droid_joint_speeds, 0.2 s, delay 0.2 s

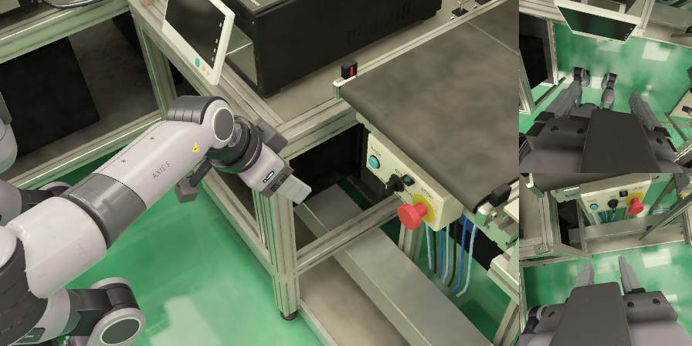R joints -1 105 -4 119 83 -51 34, 439 -423 845, 52 1 -85, 3 -100 1, 47. L joints 137 -9 -108 57 -39 97 -118, 399 -59 1052, 0 0 -100, 0 -100 0, 94. Torso joints 221. Camera 158 -907 1506, 29 59 -75, 84 -53 -9

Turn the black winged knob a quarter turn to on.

[-0.25, -0.48, -0.13, -0.25, -1.22, 0.82, 0.43, 0.66, -0.01, 0.00, -0.01, 0.03, 0.00, -0.02, 0.01, 0.00, 0.009]
